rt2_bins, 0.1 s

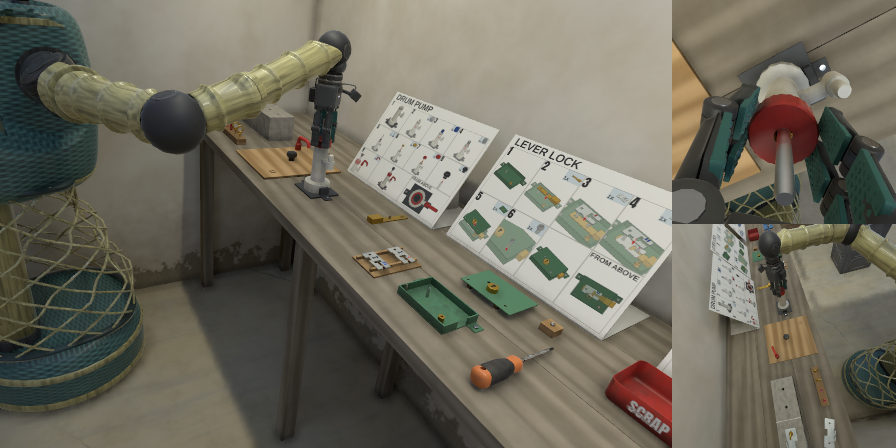R 607 -649 1008, 0 -1 -100, -80 -59 0, 50. Camera -169 -1532 1348, 63 63 -45, 75 -65 13

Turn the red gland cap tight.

0 128 128 128 128 128 116 159
